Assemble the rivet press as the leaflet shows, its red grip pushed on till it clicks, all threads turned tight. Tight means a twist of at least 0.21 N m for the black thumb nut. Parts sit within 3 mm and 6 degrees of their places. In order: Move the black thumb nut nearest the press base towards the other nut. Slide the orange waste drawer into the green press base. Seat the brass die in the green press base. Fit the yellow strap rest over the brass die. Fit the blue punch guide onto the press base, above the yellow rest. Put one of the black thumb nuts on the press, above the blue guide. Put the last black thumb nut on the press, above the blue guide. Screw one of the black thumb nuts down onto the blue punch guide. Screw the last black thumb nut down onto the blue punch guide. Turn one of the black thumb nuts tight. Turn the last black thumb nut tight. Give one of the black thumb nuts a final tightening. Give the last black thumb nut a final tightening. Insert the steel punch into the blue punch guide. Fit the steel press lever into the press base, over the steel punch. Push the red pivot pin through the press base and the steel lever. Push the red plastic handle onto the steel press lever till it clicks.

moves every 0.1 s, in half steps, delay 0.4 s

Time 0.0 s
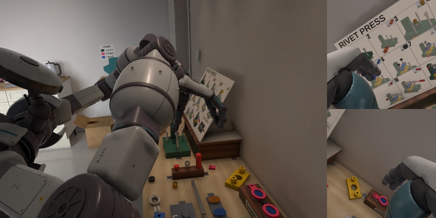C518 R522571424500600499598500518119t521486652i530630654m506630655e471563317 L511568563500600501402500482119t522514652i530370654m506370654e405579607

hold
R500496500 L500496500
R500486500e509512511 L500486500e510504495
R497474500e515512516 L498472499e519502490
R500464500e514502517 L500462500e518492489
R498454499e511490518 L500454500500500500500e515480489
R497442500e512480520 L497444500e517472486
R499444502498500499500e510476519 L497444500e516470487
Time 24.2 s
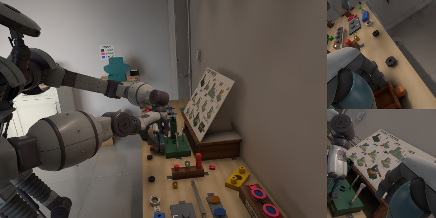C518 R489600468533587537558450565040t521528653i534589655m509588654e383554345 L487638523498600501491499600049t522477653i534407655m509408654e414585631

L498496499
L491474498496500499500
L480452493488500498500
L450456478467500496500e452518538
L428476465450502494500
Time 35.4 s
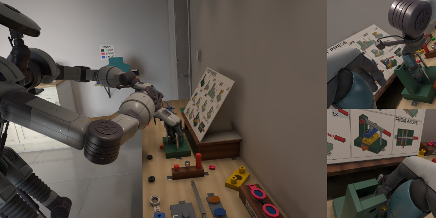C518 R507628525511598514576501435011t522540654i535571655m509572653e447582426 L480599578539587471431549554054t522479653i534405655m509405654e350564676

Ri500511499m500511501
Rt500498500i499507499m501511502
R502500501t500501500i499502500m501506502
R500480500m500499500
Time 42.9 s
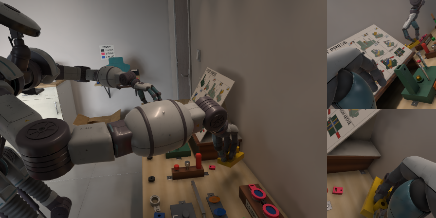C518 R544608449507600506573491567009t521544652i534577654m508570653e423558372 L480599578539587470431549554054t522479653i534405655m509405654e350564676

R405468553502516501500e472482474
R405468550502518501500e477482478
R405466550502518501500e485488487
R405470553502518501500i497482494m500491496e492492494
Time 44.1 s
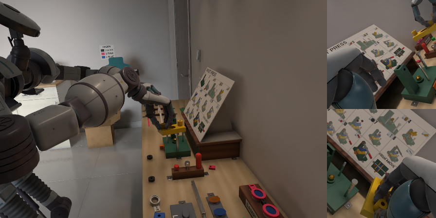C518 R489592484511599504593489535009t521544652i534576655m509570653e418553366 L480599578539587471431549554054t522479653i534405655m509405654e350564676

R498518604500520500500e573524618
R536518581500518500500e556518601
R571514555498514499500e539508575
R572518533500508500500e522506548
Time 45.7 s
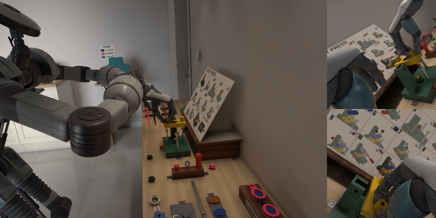C518 R496602523511599501599489510009t521544652i535575654m509571654e445563405 L480599578539587471431549554054t522479653i534405655m509405654e350564676

R499518502
R498520499
R498518499t505526490
R500516500
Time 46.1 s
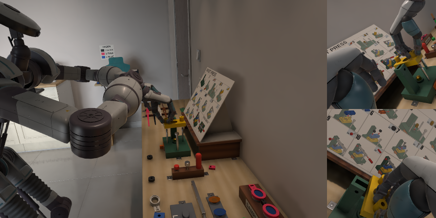C518 R496603524515599503599485504009t521544652i535575654m509571654e445566407 L480599578539587471431549554054t522479653i534405655m509405654e350564676

R500516500e500502500
R500512500
hold
hold
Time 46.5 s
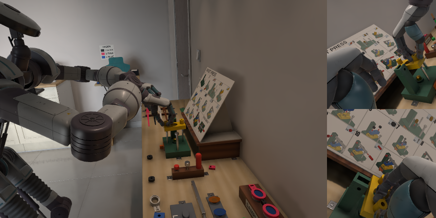C518 R496607524516599503599484503009t521544652i535575654m509571654e444568407 L480599578539587471431549554054t522479653i534405655m509405654e350564676

hold
R503496500500504500500
R503488500500506500500t506527490i496484494m499492497
R503482500499506502500
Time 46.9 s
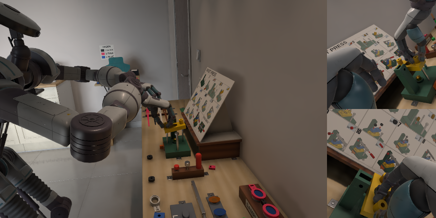C518 R495609524516599503599484503009t521543653i535574653m509570653e444568406 L480599578539587471431549554054t522479653i534405655m509405654e350564676

R500482500499506502500
R498488499
R498494499
hold
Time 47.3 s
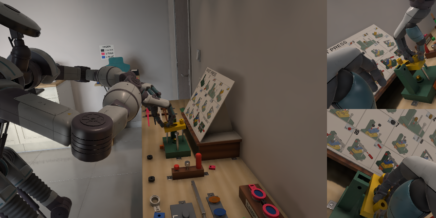C518 R496607524516599502599484500009t521543653i534575654m509570654e445568408 L480599578539587471431549554054t522479653i534405655m509405654e350564676

hold
R503502503497496503500
R505502504493494505500
R505506504493496505500
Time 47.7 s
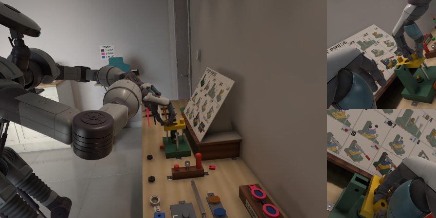C518 R496605523515599502599485498009t521543653i534575654m509570654e445567408 L480599578539587471431549554054t522479653i534405655m509405654e350564676

R502514501t506527490i496482493
R500518500
R501518498
hold
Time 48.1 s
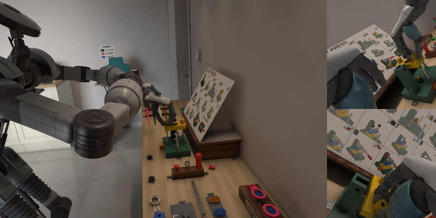C518 R496606524513599499599487501009t521543653i534575654m509570654e446566409 L480599578539587471431549554054t522479653i534405655m509405654e350564676

hold
hold
R500504500500498500500e500494497
R500510500
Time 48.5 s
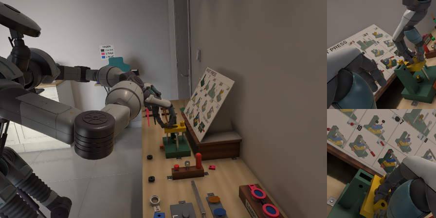C518 R496609524512599498599488501009t521543653i533575654m509570654e446568410 L480599578539587471431549554054t522479653i534405655m509405654e350564676

R501512498500498500500
R500512500
R500510500
hold
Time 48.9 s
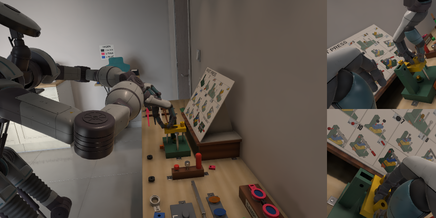C518 R496610524512599498599488503009t521543653i533575654m509570654e446567409 L480599578539587471431549554054t522479653i534405655m509405654e350564676

hold
R498500499500498500500
R500494497500496500500
R500492497
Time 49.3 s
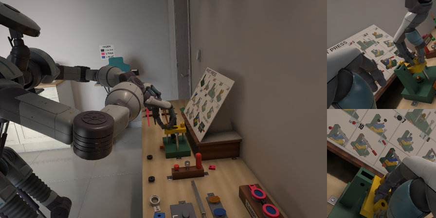C518 R496611524512599499599488503009t521543653i533575654m509570654e446568409 L480599578539587471431549554054t522479653i534405655m509405654e350564676

hold
R499496502
hold
hold
R500500500
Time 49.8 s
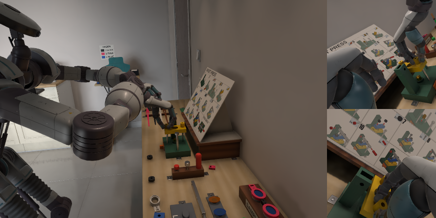C518 R496610523512599499599488505009t521543653i533576654m509570654e445567408 L480599578539587471431549554054t522479653i534405655m509405654e350564676

R500502500
R500506500500498500500
R500510500
R501510498
R501508498
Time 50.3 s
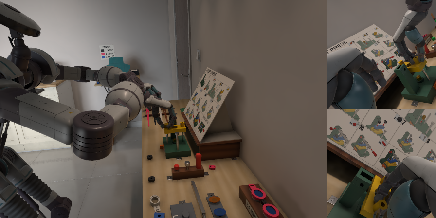C518 R496610524512599499599488505009t521543653i533576654m509570654e445567408 L480599578539587471431549554054t522479653i534405655m509405654e350564676

Ri497481493m500494497
hold
hold
R503494500500498500500
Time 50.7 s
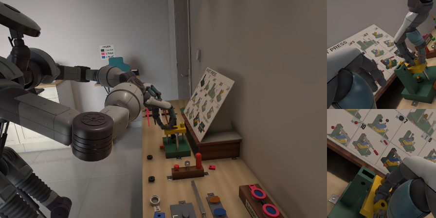C518 R496611524512599499599488506009t522543653i533575654m508569654e445568408 L480599578539587471431549554054t522479653i534405655m509405654e350564676

R500488500
R500488500
hold
R500498500
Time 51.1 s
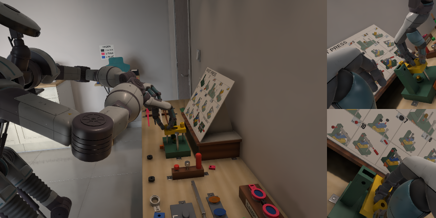C518 R496611524512599499599488506009t522543653i533575654m509569653e445568408 L480599578539587471431549554054t522479653i534405655m509405654e350564676

hold
hold
R501504498502498501500e500496494
R501508498e497498492
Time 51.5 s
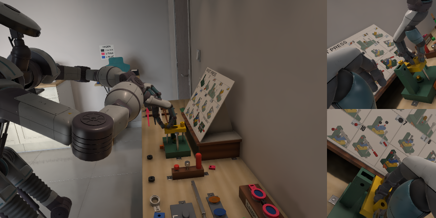C518 R496610524512599499599488507009t522543653i533576654m509570654e445568408 L480599578539587471431549554054t522479653i534405655m509405654e350564676

R501508498503498500500e497502495
R500508500
hold
R503504500
hold
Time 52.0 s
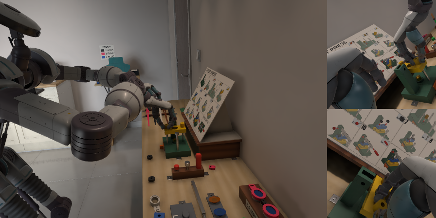C518 R496611524512599501599488508009t522543653i533576654m509570654e445567407 L480599578539587471431549554054t522479653i534405655m509405654e350564676

hold
R501494498
R501488498500498500500
R501488498t504527489i497480492m500495498
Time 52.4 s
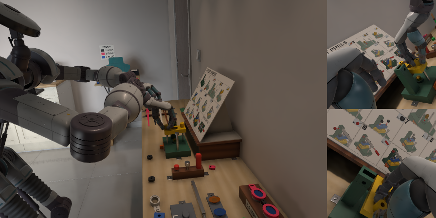C518 R496611524512599501599488508009t522543653i533575654m509569653e444568406 L480599578539587471431549554054t522479653i534405655m509405654e350564676

R500494500
hold
hold
R500504500500502500500
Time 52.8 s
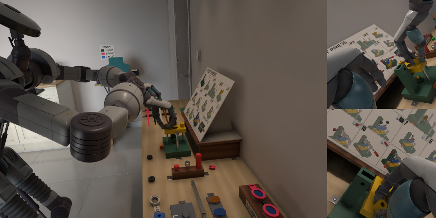C518 R496610523512599501599488509009t522543653i534576654m509570654e444567406 L480599578539587471431549554054t522479653i534405655m509405654e350564676

R500508500501504498500
R500510500
R500508500
R500510500
